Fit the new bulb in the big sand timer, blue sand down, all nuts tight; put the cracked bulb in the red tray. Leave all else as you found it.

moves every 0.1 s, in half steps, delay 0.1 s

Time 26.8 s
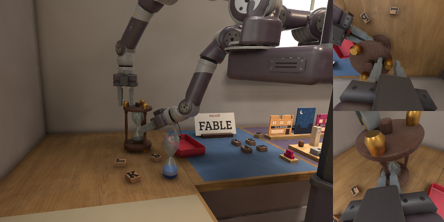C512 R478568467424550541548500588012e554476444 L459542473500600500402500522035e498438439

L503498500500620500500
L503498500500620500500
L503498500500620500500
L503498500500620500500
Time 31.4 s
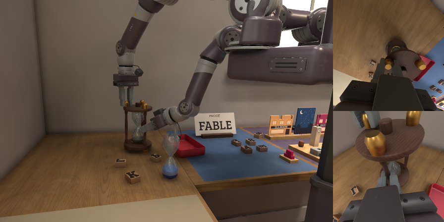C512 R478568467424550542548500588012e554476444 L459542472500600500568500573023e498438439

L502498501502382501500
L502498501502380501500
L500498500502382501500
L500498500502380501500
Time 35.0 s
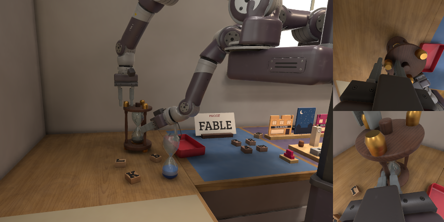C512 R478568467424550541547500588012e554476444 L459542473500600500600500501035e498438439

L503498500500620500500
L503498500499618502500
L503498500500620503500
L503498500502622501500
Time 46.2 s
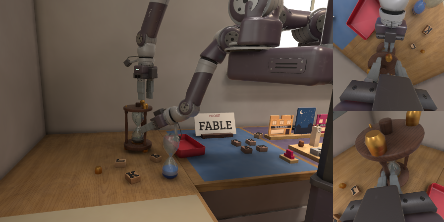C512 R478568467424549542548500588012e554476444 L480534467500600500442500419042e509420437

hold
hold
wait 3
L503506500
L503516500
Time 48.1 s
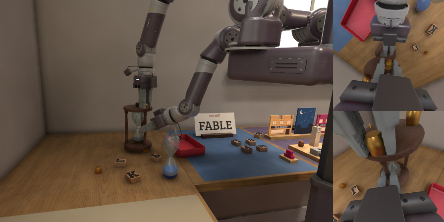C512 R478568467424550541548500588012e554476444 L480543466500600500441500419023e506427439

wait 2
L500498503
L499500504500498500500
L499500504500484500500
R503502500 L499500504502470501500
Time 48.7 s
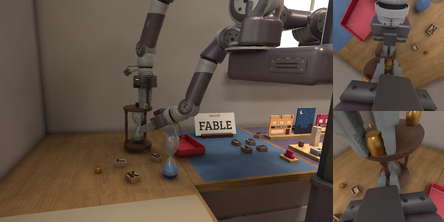C512 R478568467424550541548500588012e554476444 L480543466500600500445500417023e506427439

L500500503502462501500
L499500504502462501500
L499500504500464500500
L499500504502468501500
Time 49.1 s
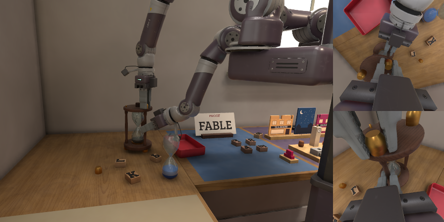C512 R478568467424550541548500588012e554476444 L480543466500600500469500405023e506427439

L500500503502480501500
hold
L499500504
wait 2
L499500504503454500500
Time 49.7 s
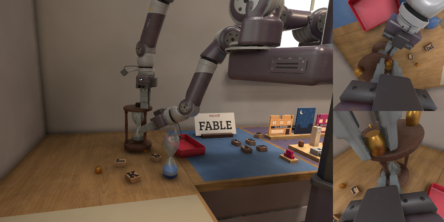C512 R478568467424549541548500588012e554477444 L480543466500600500477500403023e506427439

L499500504503408500500
L499500504503390500500
L499500504503388500500
L500500503503386500500
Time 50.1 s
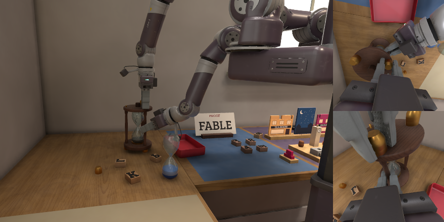C512 R478568467424549541548500588012e554477444 L480543466500600500540500408023e506427439

L500500503503386500500
L499500504503386500500
L499500504503386500500
L500500503503386500500
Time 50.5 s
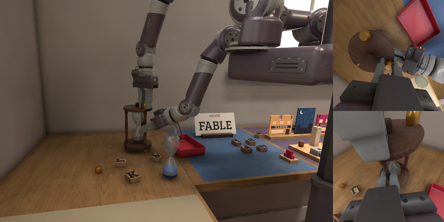C512 R478568467424549541548500588012e554477444 L480543466500600500595500468023e506427439

L500500503503388500500
L499500504503388500500
L499500504502386501500
L500500503502388501500
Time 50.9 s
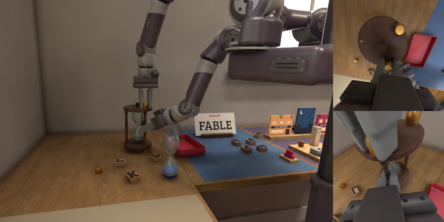C512 R478568467424549541548500588012e554477444 L480543466500600500587500549023e506427439

L500500503502388501500
L499500504502386501500
L500500503502386501500
L500500503502388501500
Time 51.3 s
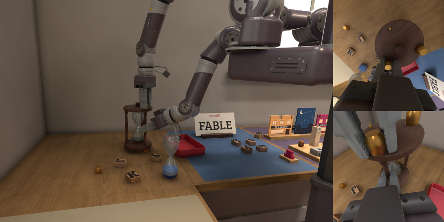C512 R478568467424549541548500588012e554477444 L480543466500600500522500597023e506427439

L500500503502388501500
L500500503502386501500
L500500503502388501500
L500500503502388501500
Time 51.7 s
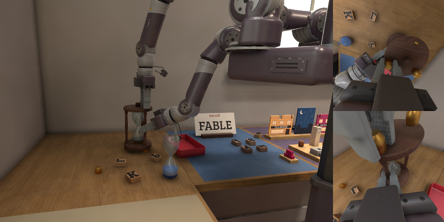C512 R478568467424549541548500588012e554477444 L480543466500600500443500582023e506427439

L500500503502386501500
L500500503502388501500
L500500503502386501500
L500500503502386501500
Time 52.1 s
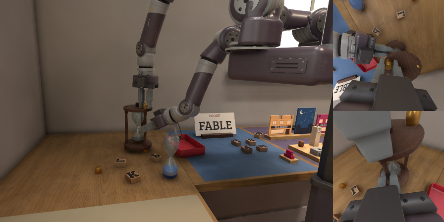C512 R478568467424549541548500588012e554477444 L480543466500600500401500514023e506427439

L500500503500392500500
L500500503502418501500
L500500503502450501512
L500500503502476501500
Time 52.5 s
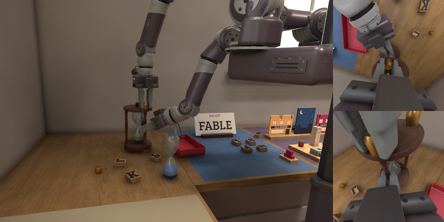C512 R478568467424549542548500588012e554477444 L480543466500600500414500449023e507427439

hold
hold
L503498500500508500500
L503498500500550500500
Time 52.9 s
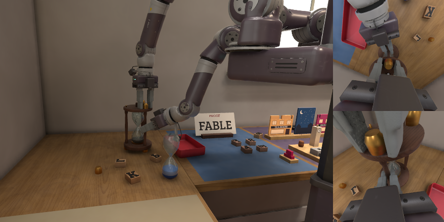C512 R478568467424549541548500588012e554476444 L480543467499600500417500444035e507427439

L503498500500594500500
L501498498500614500500
L501498498500620500500
L503498500499622502500
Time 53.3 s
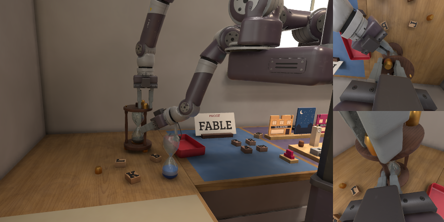C512 R478568467424549541548500588012e554476444 L480543467500600500400500508035e506427439

L503498500499622502500
L503498500500620500500
L503498500500618500500
L503498500500618500500
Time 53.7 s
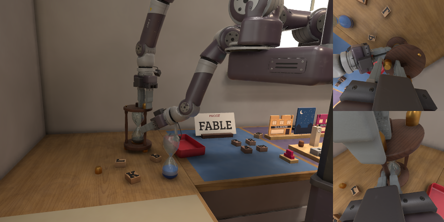C512 R478568467424549541548500588012e554476444 L480543467500600500445500583035e507427439

L503498500500618500500
L503500500502620501500
L502498501500620503500
L500498500499620502500
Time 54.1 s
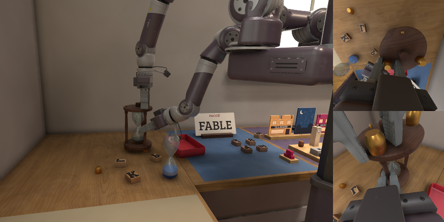C512 R478568467424549541548500588012e554476444 L480543467500600501530499595035e507427439

L503498500499622502500
L503498500500620500500
L503498500500620500500
L500498500499620502500
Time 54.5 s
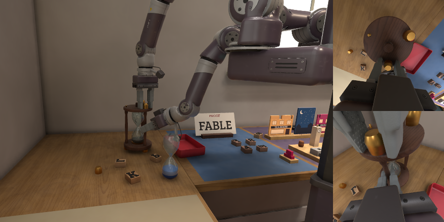C512 R478568467424549541548500588012e554476444 L480543467500600501593499536035e506427439

L503498500500618503500
L503498500500618503500
L503498500499620502500
L502498501499622502500
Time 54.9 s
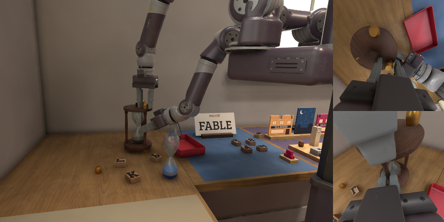C512 R478568467424549541548500588012e554476444 L480543467500600501587501450035e507427439

L502498501500620500500
L503498500500618500500
Re498504499 L503498500500618500500e495496504
L503498500500620503500
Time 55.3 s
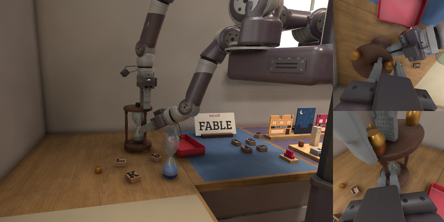C512 R478568467424549542548500588012e554476444 L480543467500600500515500401035e506427439

L501500498500614503500
L501500498500584500500
L503498500500550500465
L503498500500522500500
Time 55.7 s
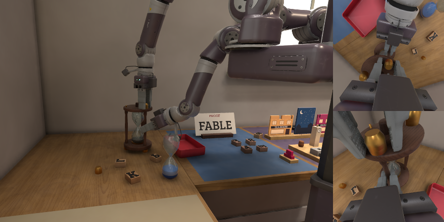C512 R478568467424549542548500588012e553476444 L480543467500600500446500416035e506427439

hold
L503498500500500500500
hold
hold
L503496500500450500500
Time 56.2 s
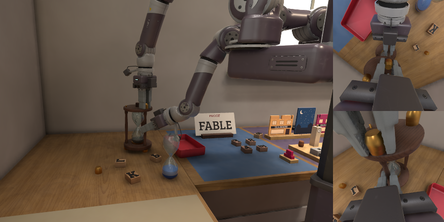C512 R478568467424549542548500588012e553476444 L480543467500600500441500419023e506427439

L503496500500400500500
L504496501500382500500
L504496501500380500500
L504496501501382498500
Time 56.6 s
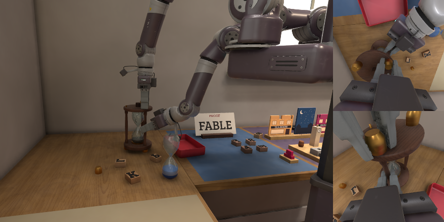C512 R478568467423549542548500588012e554476444 L480543466499600500518500402023e506427439

L503496502501380498500
L503496502501380498500
L505496504501380498500
L505496504501380498500
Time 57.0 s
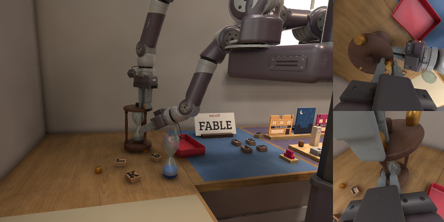C512 R478568467424549541548500588012e553476444 L480543466499600500588501452023e506427439

L504496505501380498500
L502496504503380500500
L502496504503380500500
L501496506503380500500
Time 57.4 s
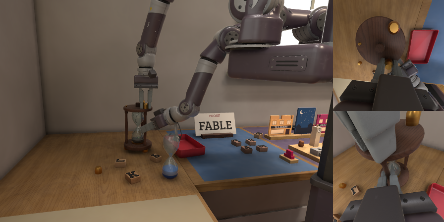C512 R478568467424549541547500588012e553476444 L480543466500600499592501539023e507427439

L501496506503380500500
L499496504503382500500
L499496504503382500500
L499496504503380500500
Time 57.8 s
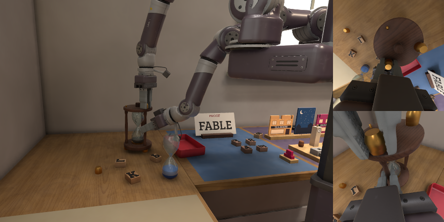C512 R478568467424549541547500588012e553476444 L480543466500600499528501596023e507427439

L498496503504380501500
L499496502503380502500
L499496502502380501500
L499496502502378501500
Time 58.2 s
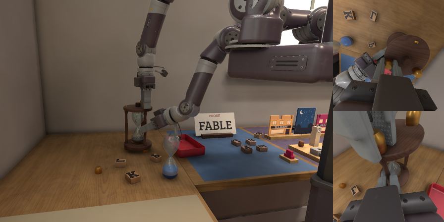C512 R478568467424549541547499588012e554476444 L480543467501600499442501581023e506427439

L500496500502380501500
L500496500502380501500
L500496500502382501500
L501496498500380503500
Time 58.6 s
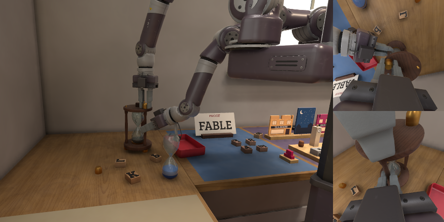C512 R478568467424549541547499588012e553476444 L480543467501600500400501506023e506427439

L501496498500386503500
L501496498500414500500
L501496498500450500512
L504496498499478502500
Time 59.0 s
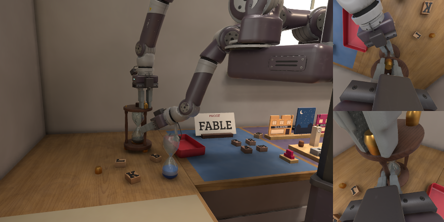C512 R478568467424549541547499588012e553476444 L480543467500600500416501445023e506427439

hold
hold
L502498501500508500500
L502498501500550500500
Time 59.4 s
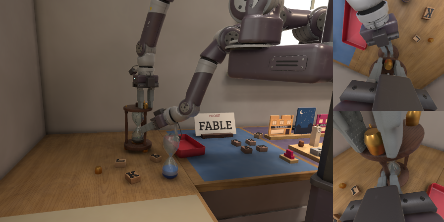C512 R478568467424549541547500588012e553476444 L480543467500600500417500445035e507427439

L503498500502594501500
L503498500502616501500
L501498498500620500500
L501498498499620502500
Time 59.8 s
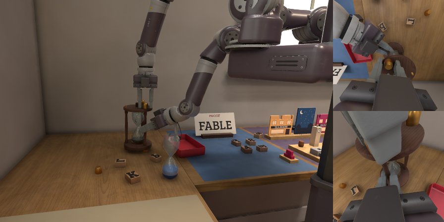C512 R478568467424549541547500588012e553476444 L480543466500600500402500520035e506427439

L502498501499620502500
L504498501500622500500
L503498500500618500500
L501498498500620500500
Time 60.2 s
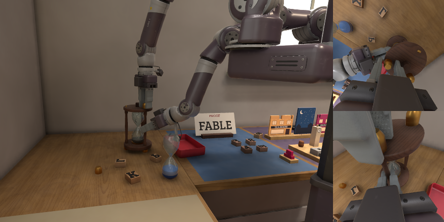C512 R478568467424549541548500588012e553476444 L480543467500600500454500589035e507427439

L503498500499620502500
L503500500499622502500
L503498500500620500500
L503498500500620500500
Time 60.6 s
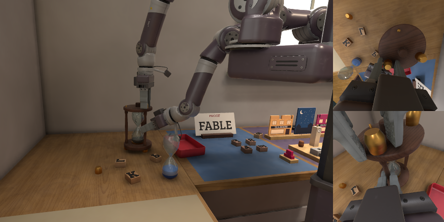C512 R478568467424549541548500588012e553476444 L480543467500600500540500591035e507427439

L503498500500620500500
L503498500499618502500
L500498500500620503500
L503498500500620500500
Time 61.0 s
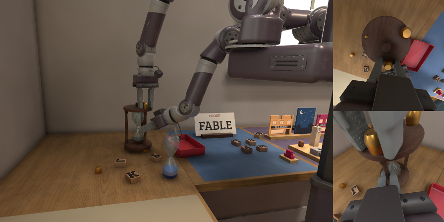C512 R478568467424549541548500588012e553476444 L480543467500600500597500526035e507427439

L503498500500620500500
L502498501499618502500
L503498500500620503500
L503498500500622500500
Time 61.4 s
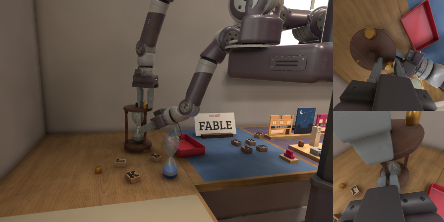C512 R478568467424549541548500588012e553476444 L480543467500600500580500441035e507427439

L501498498499620502500
L500498500500618503500
L503498500500618500500
L503498500500620500500
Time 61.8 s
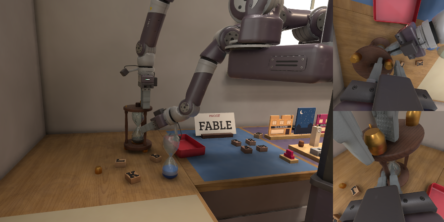C512 R478568467424549541548500588012e553476444 L480543467500600500504500400035e507427439

L503498500500616500500
L503498500500584503500
L503498500502550501465
L502498501500524500500
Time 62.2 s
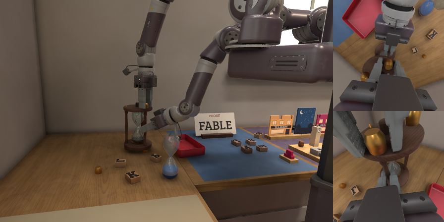C512 R478568467424549542548500588012e553476444 L480543466500600501443500418023e507427438

L502498501
hold
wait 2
L502498501500450500500
L502498501500400500500
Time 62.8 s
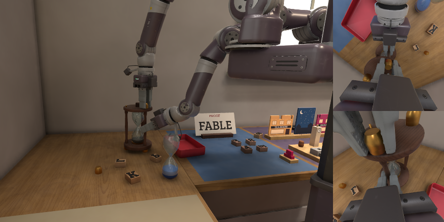C512 R478568467424549542548500588012e553476444 L480543466500600500444500417023e507427439

L502498501500380500500
L502498501500378500500
L502498501501378498500
L502498501501378498500
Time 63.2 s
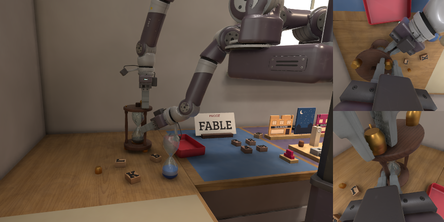C512 R478568467424549542548500588012e553476444 L480543466499600500528500404023e507427439

L502498501501382498500
L502498501501380498500
L502498501501380498500
L502498501501378498500
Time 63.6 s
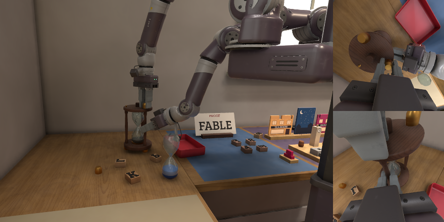C512 R478568467424549542548500588012e553476444 L480543466499600500593500462023e507427439

L502498501503380500500
L502498501503380500500
L502498501503382500500
L502498501503380500500
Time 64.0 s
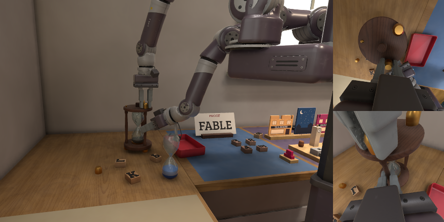C512 R478568467424549541548500588012e553476444 L480542466500600499587501549023e507427439

L502498501503380500500
L502498501503380500500
L502498501503382500500
L502498501502380501500
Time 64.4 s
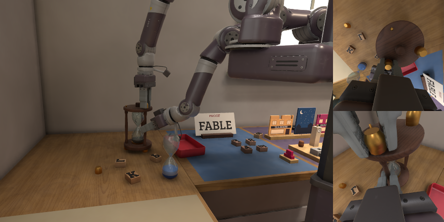C512 R478568467424549541548500588012e553476444 L480542466500600499516501599023e507427439

L502498501502380501500
L502498501502382501500
L502498501502380501500
L502498501502380501500
